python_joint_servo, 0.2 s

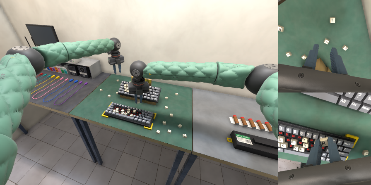R joints 90 19 -95 102 -91 85 65, 700 111 89, 0 0 -100, 32 -95 0, 16. L joints 96 37 -101 67 97 -84 -110, 988 329 122, -1 0 -100, 65 -76 0, 28. Torso joints 598. Camera 152 17 571, 79 13 -60, 16 -99 0
right.servo_j([1.571, 0.327, -1.650, 1.782, -1.596, 1.490, 1.128])
right.gripper.move(0.016)
left.servo_j([1.667, 0.642, -1.764, 1.163, 1.694, -1.473, -1.928])
left.gripper.move(0.028)
torso.move(0.598)

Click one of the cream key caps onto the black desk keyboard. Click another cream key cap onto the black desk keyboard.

right.servo_j([1.560, 0.261, -1.650, 1.751, -1.604, 1.490, 1.321])
right.gripper.move(0.000)
left.servo_j([1.617, 0.580, -1.751, 0.997, 1.684, -1.450, -1.915])
